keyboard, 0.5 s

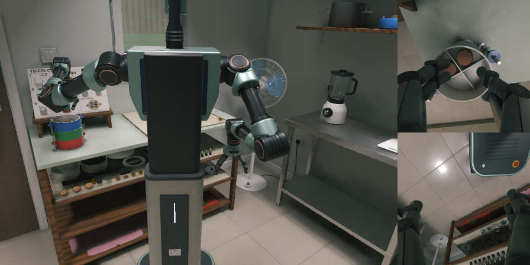R 176 671 1155, 0 100 0, -100 0 -7, 126, tips 0 -75 146, 12 74 147, -12 74 147. L -702 455 1417, -7 100 5, 95 6 30, 39, tips 0 29 145, 12 -28 147, -12 -27 146. Base. Camera 1465, 1 38 93, 100 -3 0

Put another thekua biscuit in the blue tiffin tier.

L> d9 r1 w52 k3 e25 l1
